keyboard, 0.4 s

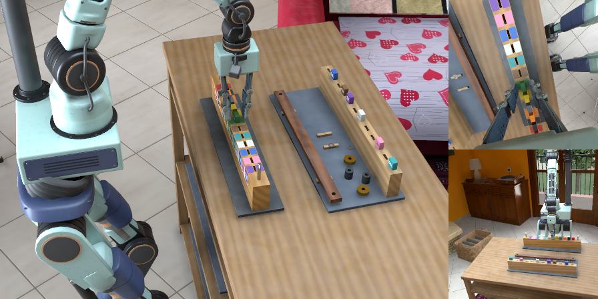R 18 1051 1433, 0 100 0, -98 0 -21, 30. Base. Camera 1169, -1 63 77, 100 1 0

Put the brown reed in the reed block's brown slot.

> d37 r49 w15
